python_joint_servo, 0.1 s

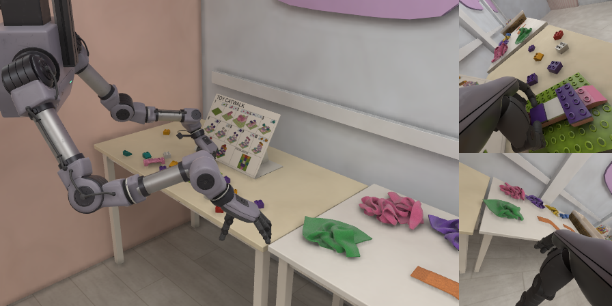R joints 23 23 87 24 -73 -1, 592 -425 195, 0 0 -100, 100 0 0, 96, tips 15 -12 123, 26 105 124, 5 106 125, -16 106 122, -40 102 103. L joints 25 21 54 51 -63 -68, 546 394 9, 1 4 -100, -70 71 2, 15, tips 15 -25 108, 23 -66 110, 5 -45 63, -12 -43 56, -28 -40 50. Torso joints 528. Base. Camera 426 -1459 910, 11 91 -41, 99 -12 1
right.servo_j([0.396, 0.408, 1.524, 0.412, -1.278, -0.019])
right.gripper.move(0.096)
right.move_thumb(0.015, -0.012, 0.123)
right.move_index(0.026, 0.105, 0.124)
right.move_middle(0.005, 0.106, 0.125)
right.move_ring(-0.016, 0.106, 0.122)
right.move_little(-0.040, 0.102, 0.103)
left.servo_j([0.443, 0.366, 0.946, 0.896, -1.102, -1.191])
left.gripper.move(0.015)
left.move_thumb(0.015, -0.025, 0.108)
left.move_index(0.023, -0.066, 0.110)
left.move_middle(0.005, -0.045, 0.063)
left.move_ring(-0.012, -0.043, 0.056)
left.move_little(-0.028, -0.040, 0.050)
torso.move(0.528)
base.move(0.000, 0.000, 0.000)

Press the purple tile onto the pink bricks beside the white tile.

right.servo_j([0.394, 0.409, 1.526, 0.413, -1.279, -0.019])
left.servo_j([0.440, 0.365, 0.939, 0.899, -1.095, -1.198])
left.gripper.move(0.000)
left.move_thumb(0.016, -0.030, 0.107)
left.move_index(0.023, -0.061, 0.108)
left.move_little(-0.027, -0.040, 0.051)
